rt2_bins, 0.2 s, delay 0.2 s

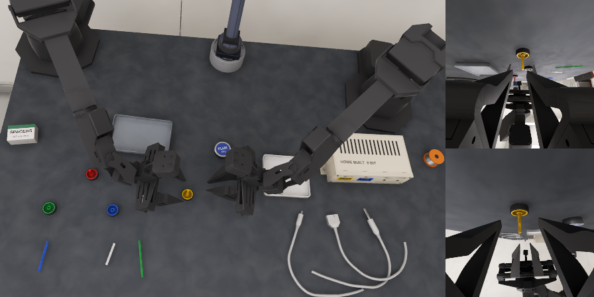R 434 -69 38, -1 76 -66, -100 -3 -2, 50. L 425 -2 69, 5 -78 -63, 100 3 4, 19. Camera 695 -54 844, -43 8 -90, -11 98 14

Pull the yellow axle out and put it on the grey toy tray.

0 129 133 123 128 128 128 60 130 123 123 126 131 128 182
